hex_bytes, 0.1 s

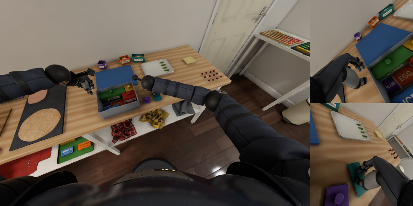R 8 550 465, -1 100 0, 51 0 86, 13, tips 15 34 124, 24 61 125, 7 63 125, -10 40 61, -21 40 55. L -370 448 405, 1 100 -1, 30 -1 -95, 25, tips 15 -27 124, 24 -67 125, 6 -67 125, -10 -40 66, -21 -39 59. Base. Camera 573, 0 82 57, 100 0 0

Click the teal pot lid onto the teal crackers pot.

8008017DA800800800FFF800800800800800800800800800800800800800800800800800800800800800BCE800800800800800800800800800800800800800800800800800800
